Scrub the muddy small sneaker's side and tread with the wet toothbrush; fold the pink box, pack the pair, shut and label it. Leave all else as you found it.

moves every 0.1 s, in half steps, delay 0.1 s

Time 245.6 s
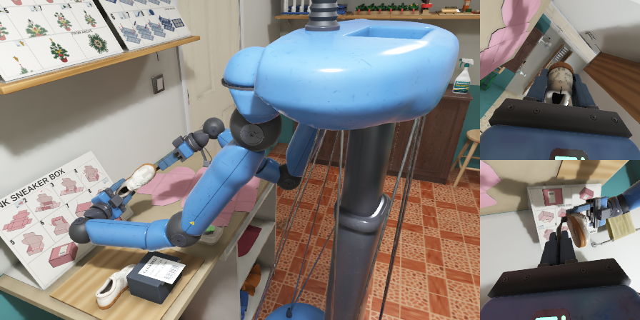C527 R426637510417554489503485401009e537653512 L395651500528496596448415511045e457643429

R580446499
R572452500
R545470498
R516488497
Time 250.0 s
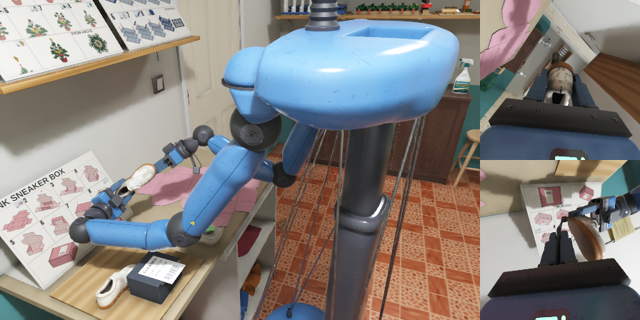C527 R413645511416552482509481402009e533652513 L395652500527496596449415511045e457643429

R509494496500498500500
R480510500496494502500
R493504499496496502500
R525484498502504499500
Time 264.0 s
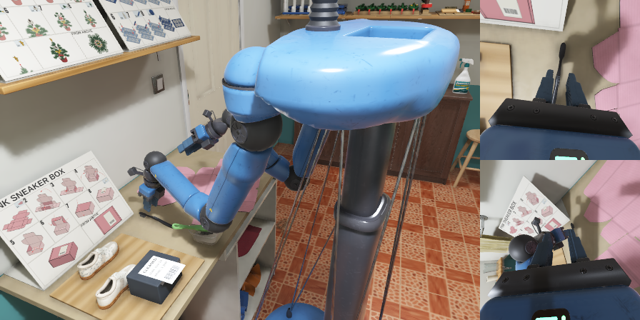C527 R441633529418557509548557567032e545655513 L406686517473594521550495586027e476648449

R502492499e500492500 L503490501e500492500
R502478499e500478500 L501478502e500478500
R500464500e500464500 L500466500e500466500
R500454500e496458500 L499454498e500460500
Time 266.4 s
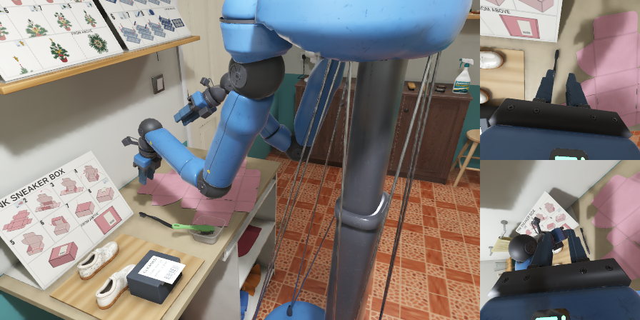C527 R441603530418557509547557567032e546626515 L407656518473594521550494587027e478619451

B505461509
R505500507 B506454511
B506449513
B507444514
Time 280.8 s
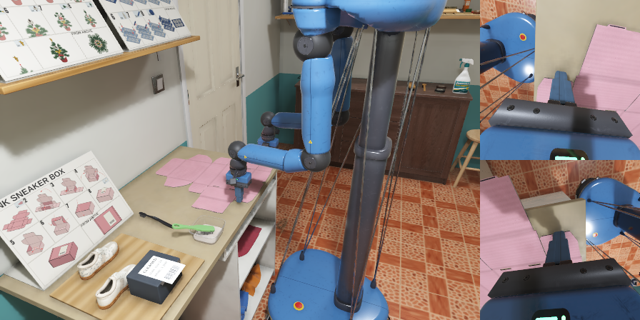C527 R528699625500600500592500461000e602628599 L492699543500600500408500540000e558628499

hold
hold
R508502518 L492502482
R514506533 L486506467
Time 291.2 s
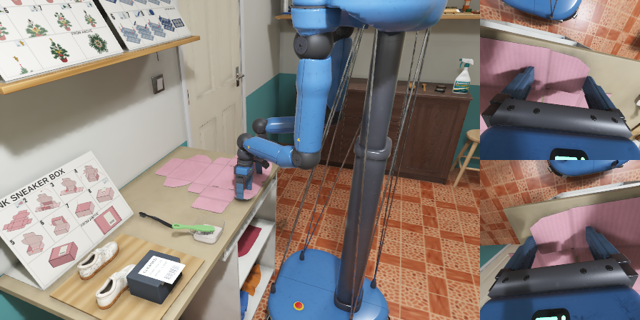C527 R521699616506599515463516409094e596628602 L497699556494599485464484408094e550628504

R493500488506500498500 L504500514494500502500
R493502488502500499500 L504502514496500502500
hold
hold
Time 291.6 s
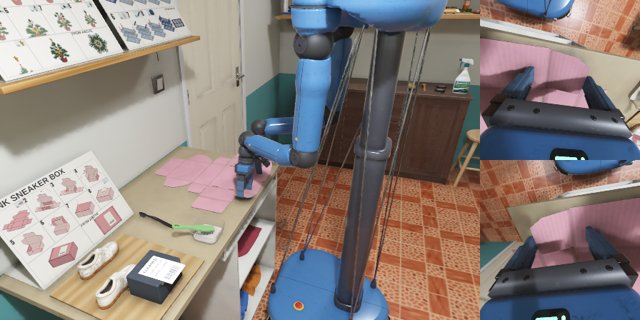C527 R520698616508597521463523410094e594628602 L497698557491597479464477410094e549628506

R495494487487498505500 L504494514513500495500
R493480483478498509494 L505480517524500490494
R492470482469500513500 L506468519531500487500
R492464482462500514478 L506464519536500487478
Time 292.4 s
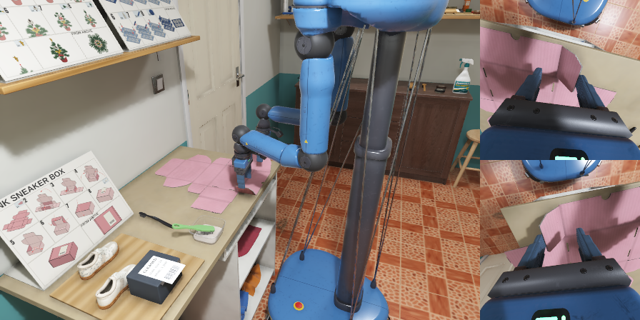C527 R519686612494599487463486408058e599628601 L498685559505599513464514408060e555628500

R483510466466500512500 L514512538533500486500
R484526463468500511493 L514528539531500487493
R483540459472500510500 L515542541527500487500
R482554458474500506500 L514554539521500489500
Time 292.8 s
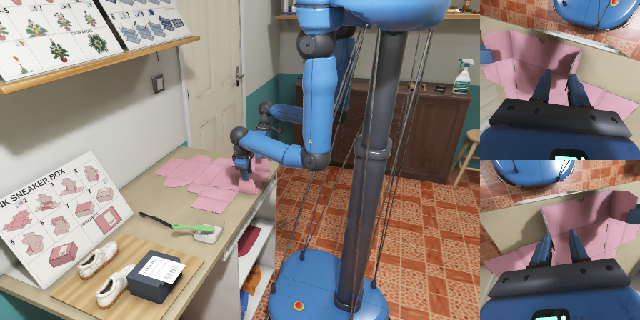C527 R517682606486593467465464413033e599628601 L501682567512593534465536414033e556628499

R483570459483500505500 L512568534514500492500
R488490507502500499493 L484486498496500502500
L485456480491500504500
hold
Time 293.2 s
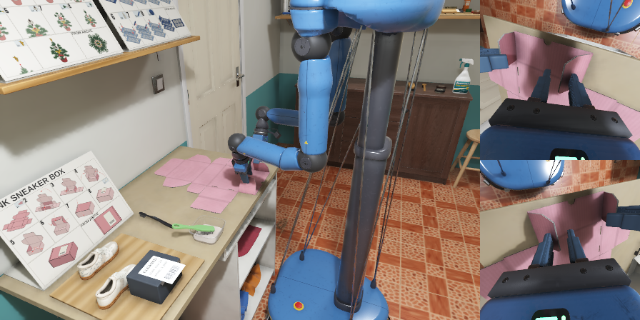C527 R513683603485591462465459416030e599629601 L500686570516592537467540415037e556629500

L507498497
hold
R498500501
R497500503500500500513 L495502498500500500508
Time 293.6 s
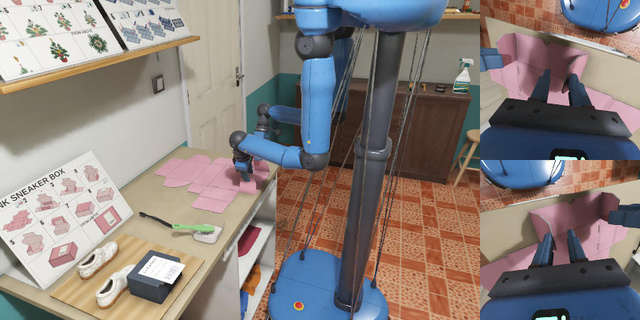C527 R515683603485591462466459415030e599628601 L502685569515592537467540415036e556628500

R506496515503498501500 L493498488
R517492525504498500524 L493494477499500503518
R521496535504498500500 L492496466497500503500
R521506539504500498516 L491504463496500502515
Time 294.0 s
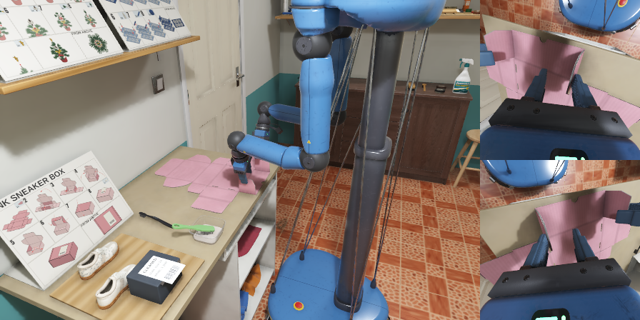C527 R516682607485592464467461414053e600628600 L500685566514592537466539414054e557628499

R517516541506500498500 L485514465496500502500
R515524541506500498506 L484522468494500502506
R513534540506500498500 L487528469494500502500
R513540536 L490534472496500502500
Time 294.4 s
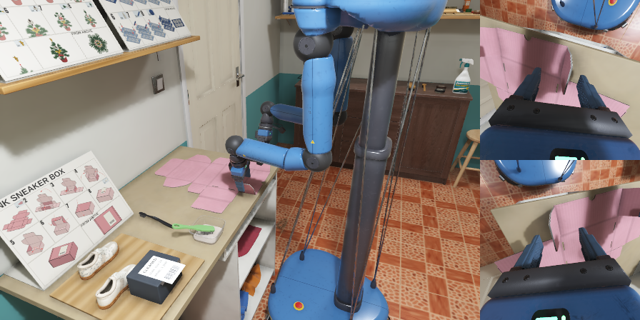C527 R520686616486593467466464413070e600628600 L497688558513593534466536413070e559628499

R509544522 L493538479
R506544508502500499500 L495536487498500501500
R501528502 L497522493
hold
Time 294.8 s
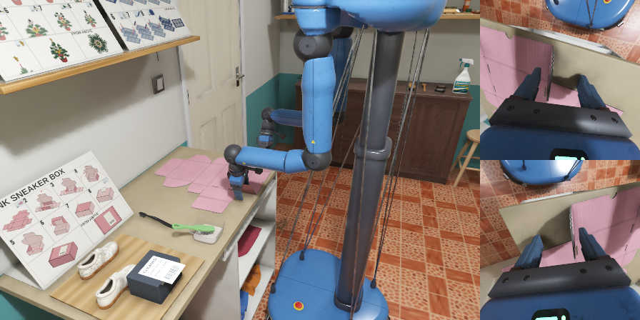C527 R522695621487594468466465413070e598628600 L496696554513594532466535413070e559628500

hold
hold
hold
hold
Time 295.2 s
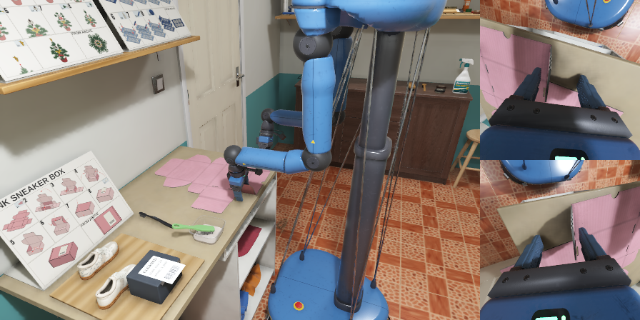C527 R522696621487594468466466412070e598628600 L495696554513594532466534413070e559628500

R503500501
hold
hold
hold
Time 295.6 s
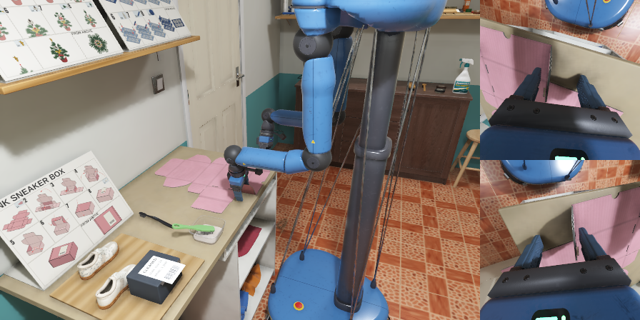C527 R522696621487594468466466412070e598628600 L495696554513594532466534413070e559628500

R491480478496500502488 L506478515504500498488
R482462458493500503476 L512460529507500497476
R484462457494500502500 L514462533506500498500
R486472462494500502468 L515472535506500498468
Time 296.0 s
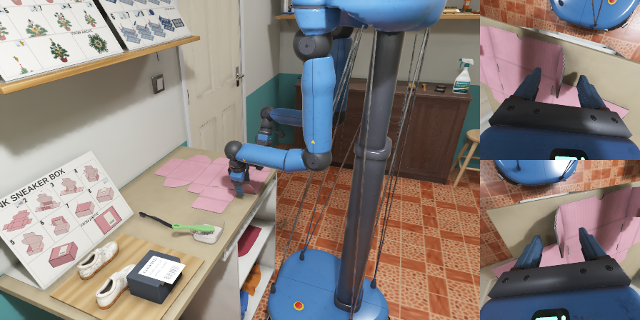C527 R520690615486593465467463413070e599628600 L497691558514593535466538414069e559628499

R486484461494500500500 L514482539
R485494459494500500476 L515494541506500498489
R484504457494500502500 L516504543507500497500
R484516457493500503500 L516514543507500497500
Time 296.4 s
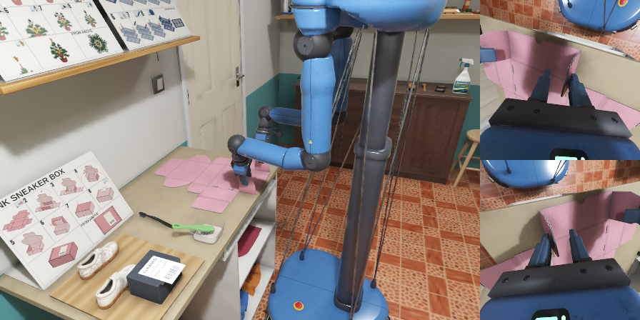C527 R516687606485591462467459415036e600628600 L501688567515591538467541415037e558628499

R486526462491500504500 L514524538510500498500
R488530471491500504500 L512532529509500496500
R490528476494500502500 L510530524506500498500
R491522480 L509522520
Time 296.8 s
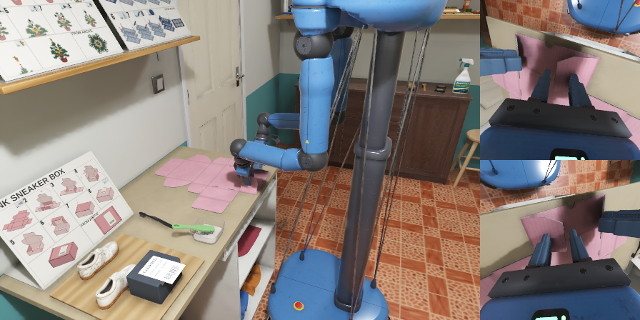C527 R513693598483589457468454417036e599628601 L504693574517588543468547418036e555628500

R495512487 L505510513
hold
hold
L500500500
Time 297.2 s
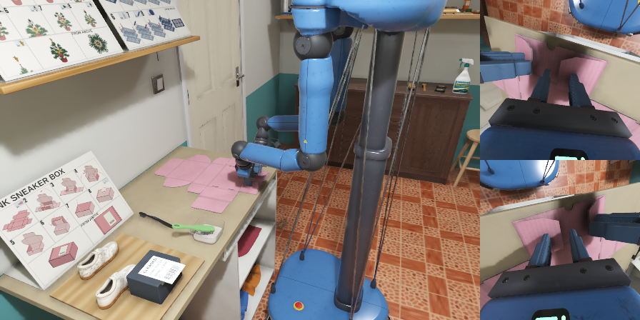C527 R512696596483588457468453418036e598628601 L504695577517588544468547418037e554628500

hold
hold
hold
R501498502 L500498500
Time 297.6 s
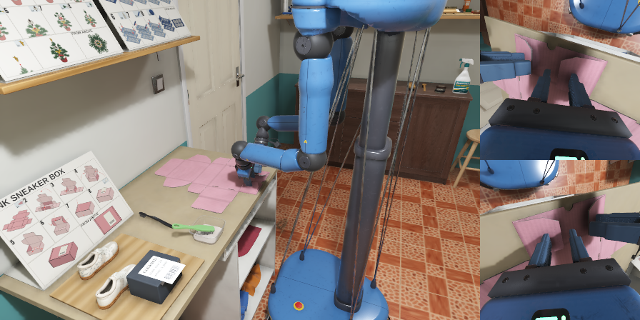C527 R512695596483588457468453418036e598628601 L504695577517588544468547418036e554628500

R503488507504500498500 L498488494496500502500
R505474513507500497504 L495476487493500503504
R506460515515500494500 L493462483485500506500
R507450517522500491520 L493450483477500507520
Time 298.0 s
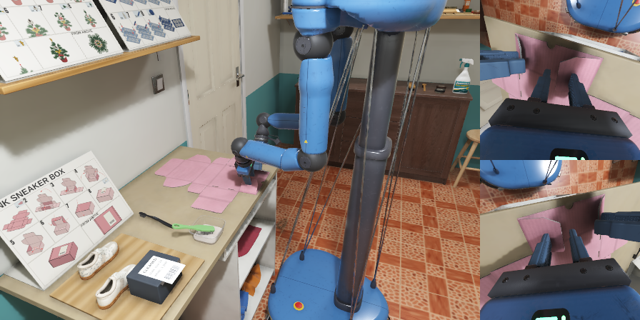C527 R513691598484590460467457416036e599628601 L504692575515590540467543416037e555628500

R508440518528500490500 L494438481470500511500
R507438521530500489500 L491436480471500512500
R505460513518500492500 L494460485482500508500
R502486504 L498486494
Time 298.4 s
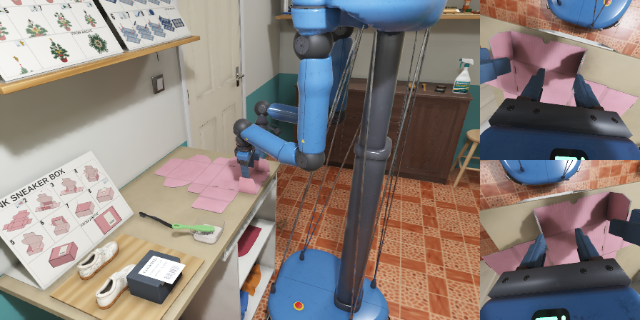C527 R515679602491597480465478409056e599628601 L502679571508597522464523409056e553628501

L500498500
hold
hold
R500500500502500499500
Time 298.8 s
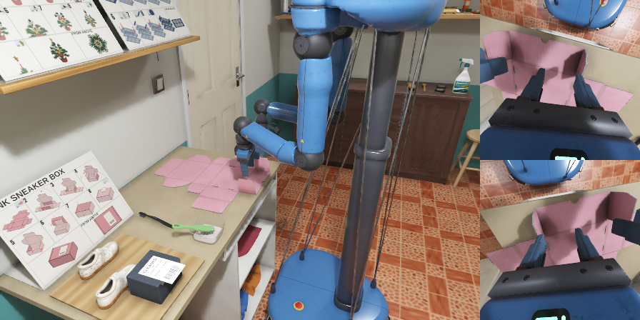C527 R515678602492598480465479409056e598628601 L502678570507598520464521409056e553628501

hold
R500500500500500500500
hold
R496500506500500500512 L496498500498500501512
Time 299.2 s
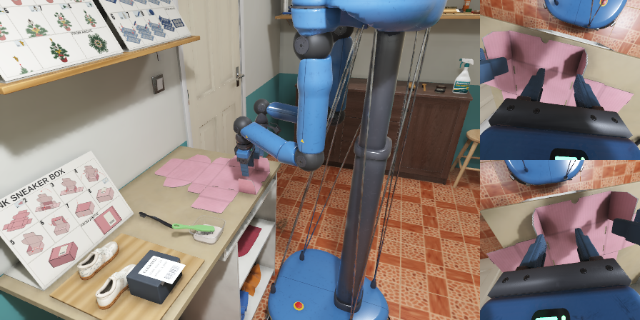C527 R515678602492598481464479409056e598628602 L502678570508598520464521409056e553628501

R475496528506500498500 L464496498494500502500
R449494554512500497526 L429494497489500505525
R419506575513502499500 L394504501488498507500
R398522588513502499519 L372518506490498508511
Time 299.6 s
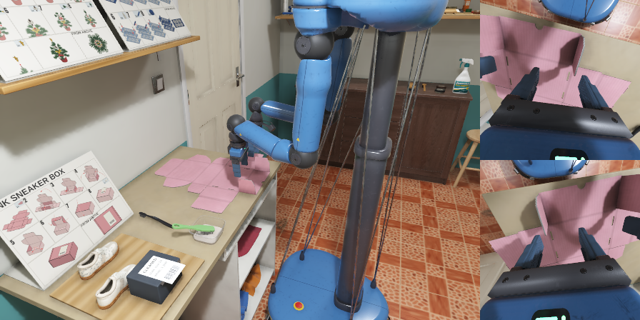C527 R507678611493599486464485408076e591628603 L491677570505599515464515408081e548628506

R389538588510502502500 L368534510494498507500
R391548581509502505504 L373546512497498508505
R405548568506500504500 L386548513498500505500
R418544558504498500500 L397546513497500503500
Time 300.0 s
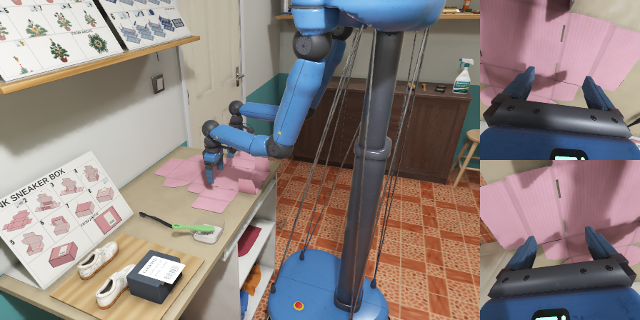C527 R483687630492599493463490408092e568624610 L463686572500599511465510407092e530625518

R437536546502498495500 L415538510496500500500
R453526533500498489500 L433532506494502496500
R475526517499500492500 L461530506494502496500
R493530505 L487530501
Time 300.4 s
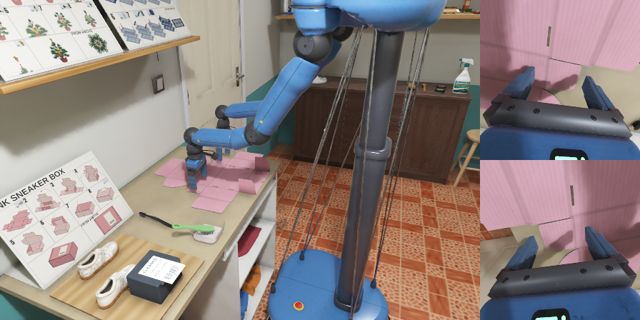C527 R470694639497600493464493407092e546612618 L445695574503600507464507407092e511616529

R502532499 L503530501
R500526496 L505526502
R501516491 L505516507
R496506491 L504508509
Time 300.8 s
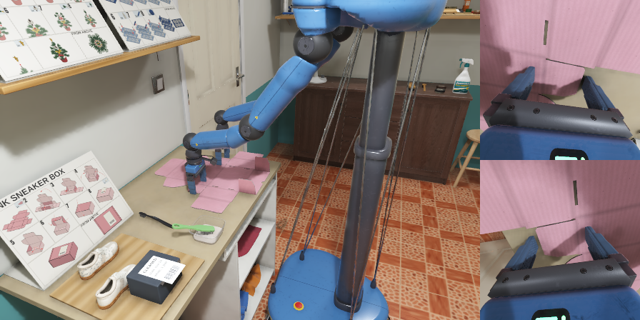C527 R470701638498600493464493407092e540607620 L445701575503600506464506407092e506612532

R495504489 L503504512502500499500
R494504485 L504504514
R495504487496500502500 L505504513
R495504489 L505502513506502498500
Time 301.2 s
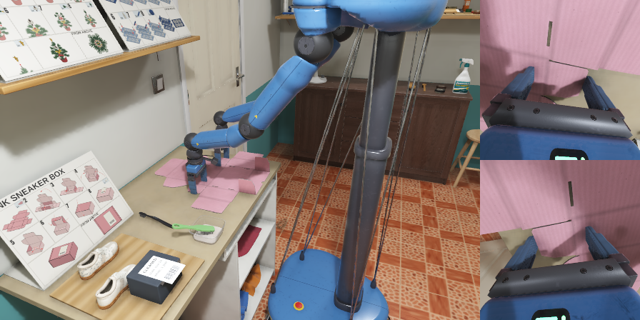C527 R469701637498600494463494407094e539607619 L446701576502600505464506407094e505611533

R495504489494498502500 L505502513
hold
hold
R495504489498500501500 L504504514502500499500
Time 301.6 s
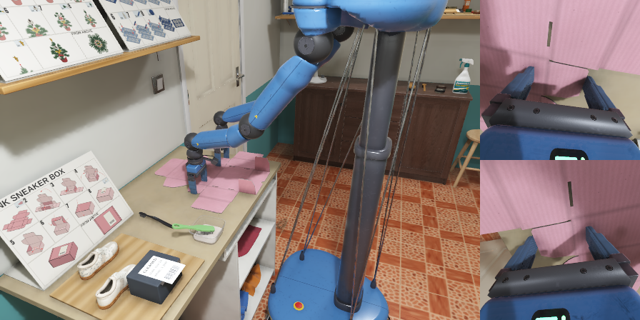C527 R469701637498600494464494407094e539607619 L446701576502600505464506407094e506611533

R495504489502500499500 L504504514498500501500
R495502489502500499500 L505502511498500501500
R495500487502500499500 L505500511498500501500
R496500486502498499500 L505500511498500501500
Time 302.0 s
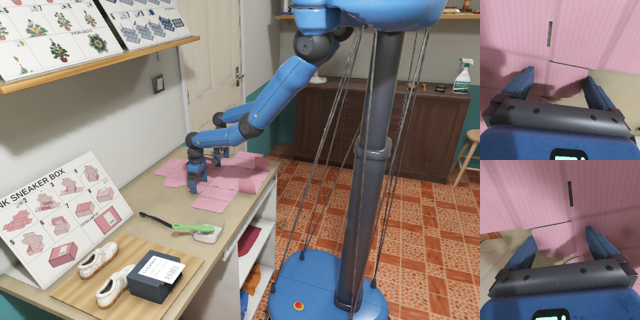C527 R469701637499600499463499407094e538607618 L446701576501600501464501407094e506611534

R496500486502498499500 L505500511498500501500
R496502486502500499500 L505500511498500501500
R495502487500500500500 L505502511498500501500
R495502487500500500500 L505502511498500501500
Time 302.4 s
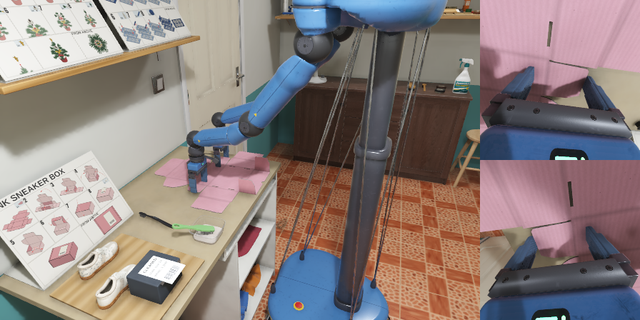C527 R469701637501600503464503407094e538607617 L446701576499600497464496407094e506610536

R495502487502500499500 L505502511498500501500
R496502486504500498500 L505502511496500502500
R496502486504500498500 L505502511496500502500
R496502486502500499500 L505502511496500502500
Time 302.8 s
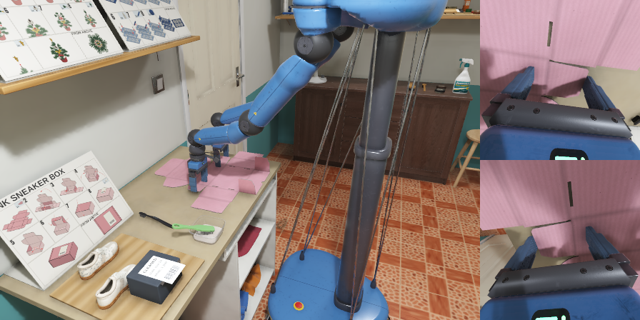C527 R469700637503600507464508407094e537606616 L446700576497600492464492407094e506609537

R496502486502500499500 L505502513496500502500
R496502486504500498500 L505502513494500502500
R494500485507500497500 L505500513493500503500
R496500484509500496500 L505500513491500504500
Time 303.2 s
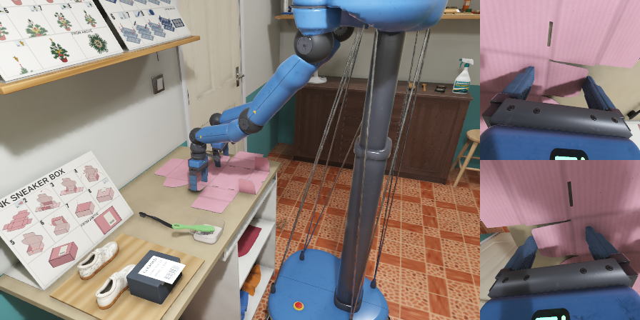C527 R469699637505599513464514408094e536606615 L446699577495599486464485408093e505608539

R496498484507500497500 L505496513492500501500
R495490483496500500500 L507488517504500498500
R494478481481500506496 L507478517517500493496
R493468479470500511500 L509468520529500488500
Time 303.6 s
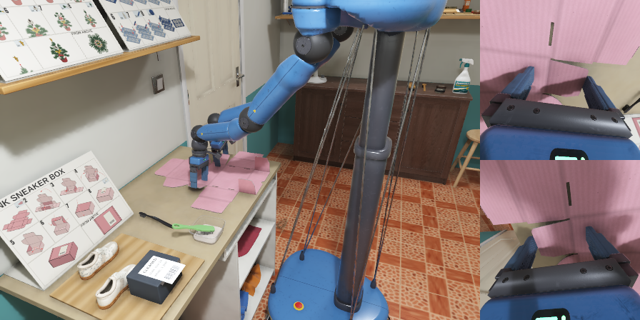C527 R469697636507598516464517408094e536606613 L446697577494598483464482408094e506608541

R493462477464500513500 L509462520536502487500
R493464477463498516492 L509464520538502486491
R495468483463498516488 L507468517537500484489
R499474498466500512500 L501474502533500486500
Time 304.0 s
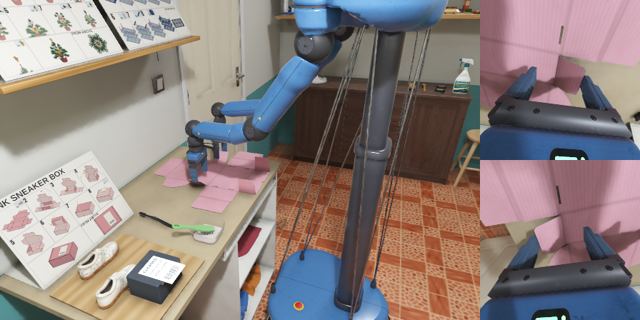C527 R468687633497600493464492407081e544611616 L447688580503600507464508407082e509614533

R508482518472500510496 L494482481526500489495
R514504539478500509500 L486502461522500491500
R522530547482500508496 L482530451519500494496
R517548536486500504500 L486548462514500496500
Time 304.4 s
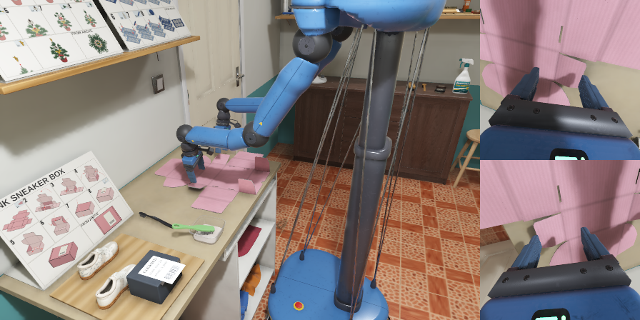C527 R470687638490596474465472411072e547613622 L445687575511596526465528411072e510616525

R508552518490500502500 L494552481509500496500
R500532506 L498534494
R499510503
R500500500501500502500
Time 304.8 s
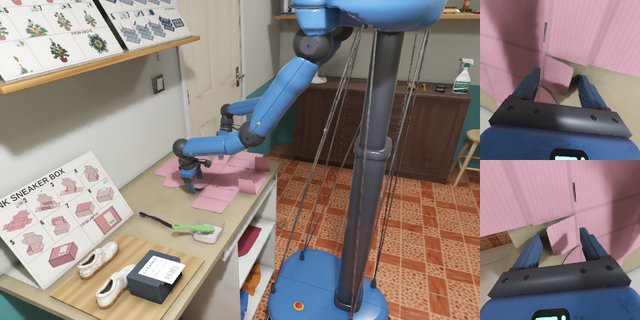C527 R471696642488594467466465413073e544608628 L443696571513594531466534412072e506615523

hold
hold
hold
hold
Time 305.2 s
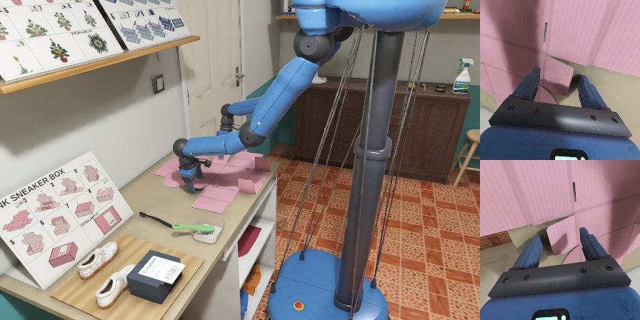C527 R471695642487594468466465413073e544608628 L444695571513594531466534412072e506615523

R494508496494500502500 L499506507506500498500
R491510489491500504497 L502510514511500495497
R490504482491500504500 L504506520509500496500
R491500480494500502500 L509500522506500498500
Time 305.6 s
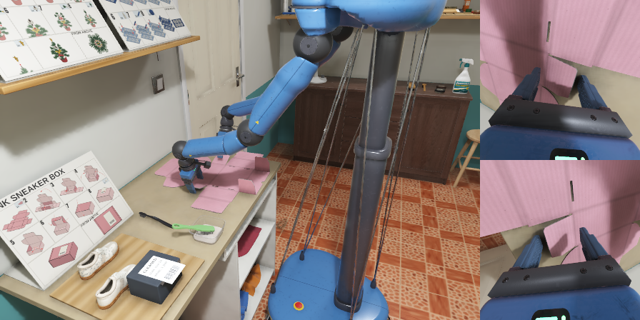C527 R470697640486592464467461414073e542606629 L444697573515592536466539414072e504614523

R493488483 L508488518504500500495
R496476486498500501488 L505478511501500502489
R498472486 L506472510500500500500
R497472484500500500490 L508470514500500500490
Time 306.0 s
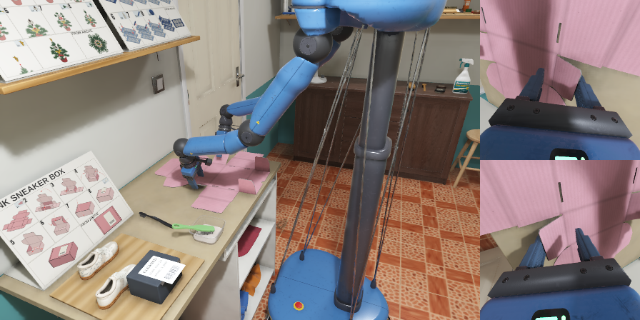C527 R469693637485591462467459415058e543608628 L445694577515592537466540415059e505614524

R492472482 L509472520
R491476473499500498490 L511476526500500500489
R488482466 L512482534
R485492459 L515492541502500499500
